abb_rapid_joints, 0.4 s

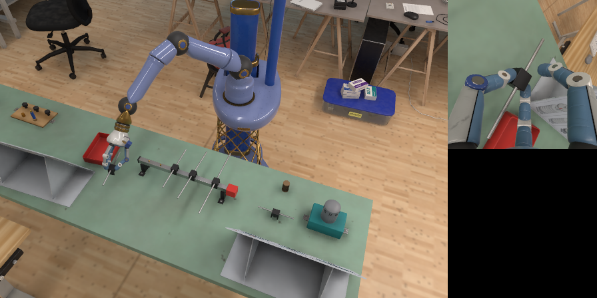R joints 67 51 26 79 20 17 7, 576 -482 96, 66 -21 -72, 4 -95 31, 32, tips 0 -19 147, 29 17 147, -14 14 151. Torso joints 510. Base. Camera 1473 52 1249, -67 -6 -74, -10 100 1
MoveAbsJ [66.7,51.1,26.0,79.5,19.9,17.1,7.1], vmax, fine, tool0;
g_MoveTo 32.2;
Set_thumb [0.0,-18.8,146.9];
Set_index [29.3,16.8,146.9];
Set_middle [-13.9,14.1,151.3];
Set_torso [509.7];
Set_base [0.0,0.0,0.0];

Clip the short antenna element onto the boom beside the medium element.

MoveAbsJ [58.6,40.6,20.0,87.7,23.6,15.2,19.3], vmax, fine, tool0;
g_MoveTo 17.5;
Set_thumb [0.0,-8.1,142.3];
Set_index [29.7,17.2,147.0];
Set_middle [-4.8,0.9,146.0];
Set_base [0.0,-0.1,0.0];
